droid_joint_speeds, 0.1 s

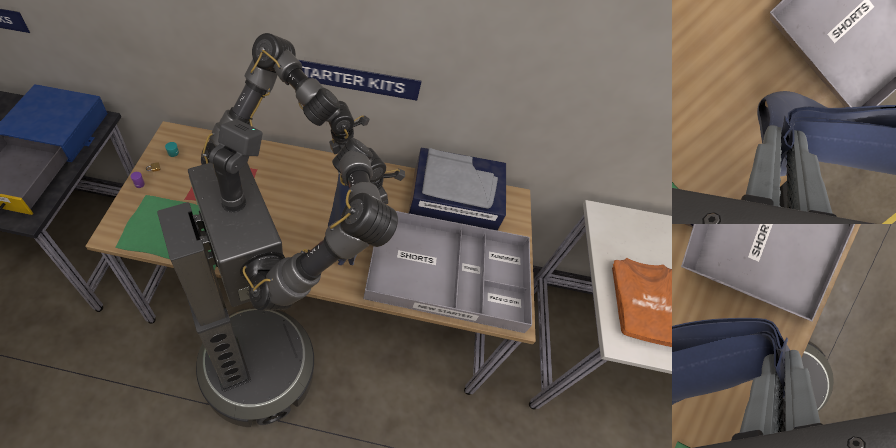R joints 144 15 -109 111 -68 35 6, 456 -102 507, 21 -1 -98, 0 -100 1, 4. L joints 144 15 -109 111 -68 36 6, 455 100 508, 21 0 -98, -1 -100 0, 7. Torso joints 822. Base. Camera -67 -870 1681, 27 52 -81, 92 -40 5

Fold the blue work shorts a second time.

[0.03, 0.02, 0.04, 0.07, 0.00, 0.00, 0.06, 1.00, 0.03, 0.01, 0.04, 0.06, 0.00, 0.00, 0.06, 0.96, 0.000, 0.000, 0.000, 0.00]
